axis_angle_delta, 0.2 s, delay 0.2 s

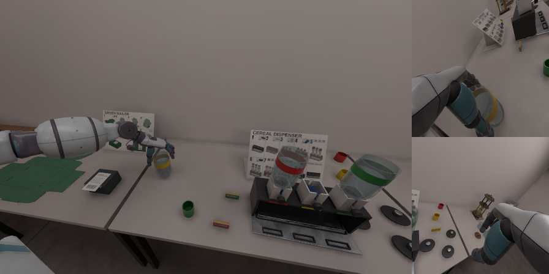R 523 -545 485, 21 -14 -97, 80 -55 25, 30, tips 22 23 153, 22 93 155, 9 54 93. L 627 494 144, 1 0 -100, -80 59 -1, 110, tips 21 7 153, 30 -123 155, 6 -123 155. Base. Camera 196 35 685, 76 33 -56, 39 -92 0

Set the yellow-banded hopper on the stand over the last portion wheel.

right position: 0.0 0.0 0.0; gripper: 3.0; thumb: 0.0 0.1 0.0; index: 0.0 -0.1 0.0; middle: 0.0 0.0 0.0
left position: 0.0 0.0 0.0; gripper: 9.3; thumb: 0.0 -0.8 0.0; index: 0.0 0.7 0.0; middle: 0.0 1.0 0.0
base: 0.0 0.0 0.0
